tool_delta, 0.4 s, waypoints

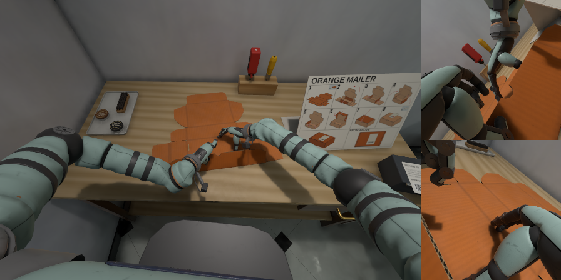R 66 639 402, -33 93 -19, -59 -5 81, 81, tips 13 -8 103, 18 89 104, 3 89 105. L 1 595 334, 26 87 43, -45 50 -74, 25, tips 16 -14 90, 13 -66 91, 5 -37 63. Base. Head 5 52. Camera 654, -1 83 55, 100 1 0

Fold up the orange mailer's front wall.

R497492516506501501489t496503500i500500500m499471501 L532524462487499497501t500501500i500500500m501500500 E499499
